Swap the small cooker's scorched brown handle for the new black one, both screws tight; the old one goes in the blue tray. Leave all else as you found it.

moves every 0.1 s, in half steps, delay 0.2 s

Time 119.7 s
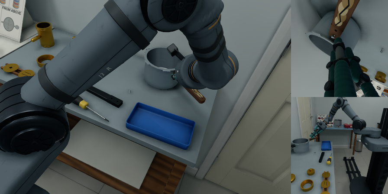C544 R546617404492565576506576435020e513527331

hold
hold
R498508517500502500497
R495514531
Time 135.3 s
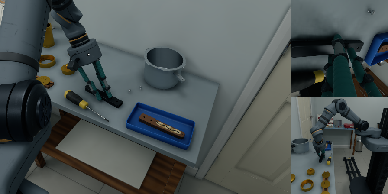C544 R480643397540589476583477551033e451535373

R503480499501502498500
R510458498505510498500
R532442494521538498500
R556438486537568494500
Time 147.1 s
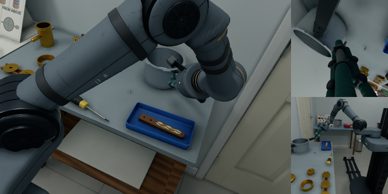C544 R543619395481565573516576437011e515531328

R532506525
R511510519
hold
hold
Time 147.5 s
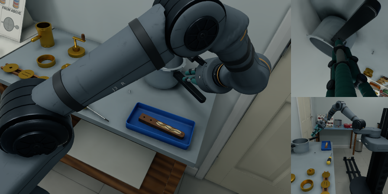C544 R554617399480565574516576437011e522535328

R500500500
hold
hold
hold
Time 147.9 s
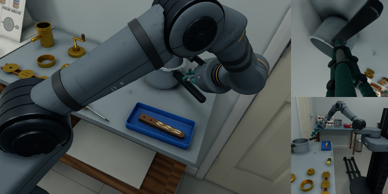C544 R554617399481565574516576437011e522535329

R486500522
R475502545
R474504554501500498500
R483502545
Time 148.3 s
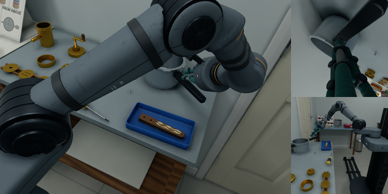C544 R552617402481564574516577438011e522535330

R492502534
R494502524
R495504513
R497504505
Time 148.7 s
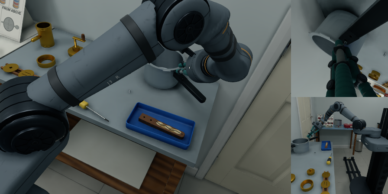C544 R549618411481564574516577438011e519537336

R499506502
R502506501
R502506501
R500506500
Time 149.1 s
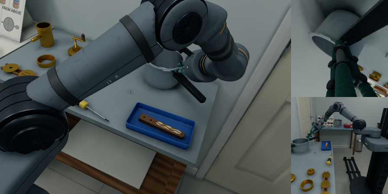C544 R549619413481564574516577438011e518538337

hold
hold
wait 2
R500502500
R500504500
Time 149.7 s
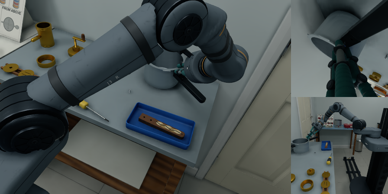C544 R549620413481564574516577438011e519538337

R500504500
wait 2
R500500500
R500498500
hold
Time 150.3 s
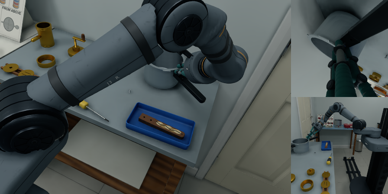C544 R549620413481564575516577438011e519539337

hold
R502502501
R502506501
hold
hold
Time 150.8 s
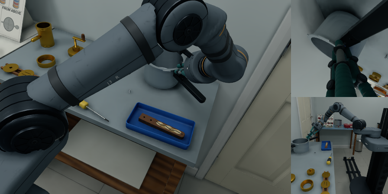C544 R549620413481564574516577438011e519539337

hold
R500502500
R500498500
hold
R497498501
R498502499
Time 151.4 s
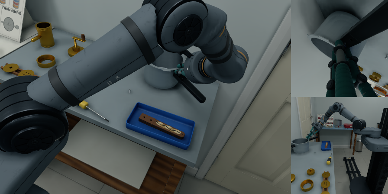C544 R549620413481564574516577438011e519539337

R500506500
R500506500
hold
hold
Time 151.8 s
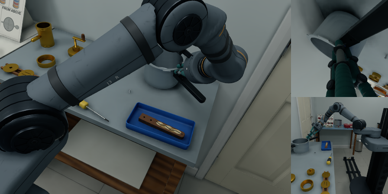C544 R549620413481564574516577438011e519539337

hold
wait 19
R500500500500500500510
R500500500500500500507
hold
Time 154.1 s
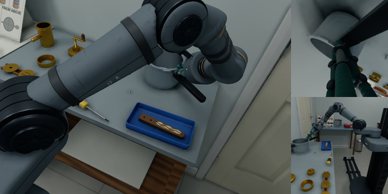C544 R549621413481564574516577438011e519539337

R502502501
hold
R502500501
R500500500500500500503
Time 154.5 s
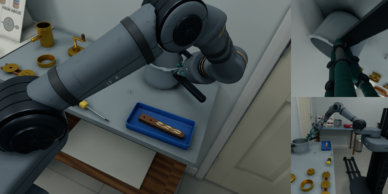C544 R549620413481564575516577438017e519539337

R502492492
R506482479
R510478471
R507484472
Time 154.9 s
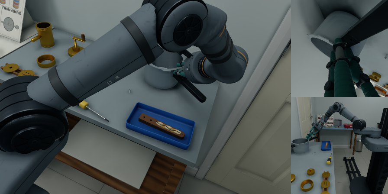C544 R549620412481564574516577438021e519538337

R505494482
hold
hold
hold
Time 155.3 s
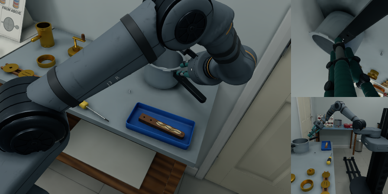C544 R550616407482564575516577438021e519535333

R487490486500500500515
R470484471
R448484462
R431494460
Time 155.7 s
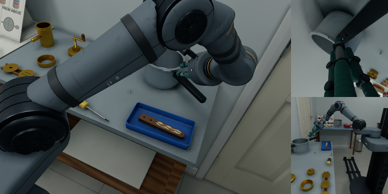C544 R549616406481564574516577438021e518534333

R420514468
R414530479
R414540488
R419544492496498503500
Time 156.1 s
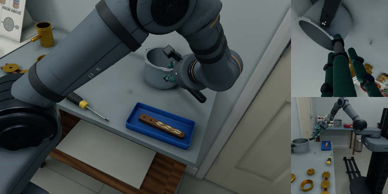C544 R536615398482564575516577438036e509526329

R421550496
R427554503
R435560514
R447564520
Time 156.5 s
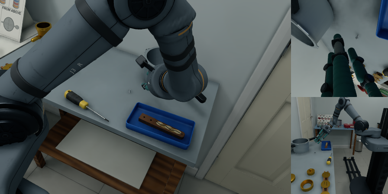C544 R518624396481564574516577438036e503527331

R459556519
R469542516
R484522510
hold
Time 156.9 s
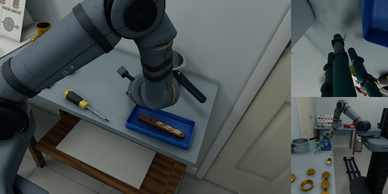C544 R506637400481564574516577438036e501535337

hold
hold
R496504512
R493510523501500498500
